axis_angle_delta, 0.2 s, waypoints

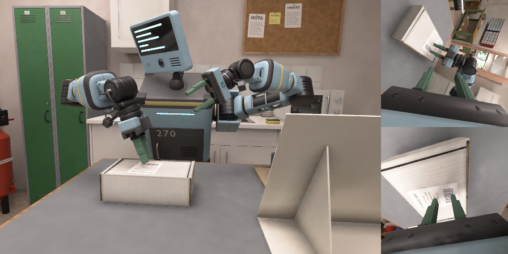R 588 -39 101, 2 34 -94, -100 3 -1, 31. L 495 94 264, 43 -76 -50, 24 -44 87, 51. Base. Camera 1279 123 300, -99 -5 -15, -5 100 2

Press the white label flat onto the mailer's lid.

right position: 0.0 0.1 -1.3; rotation: 0.24 0.93 0.29 0.3
left position: 0.2 0.0 -0.1; rotation: 0.13 0.80 -0.59 0.4
base: 0.0 0.0 0.0
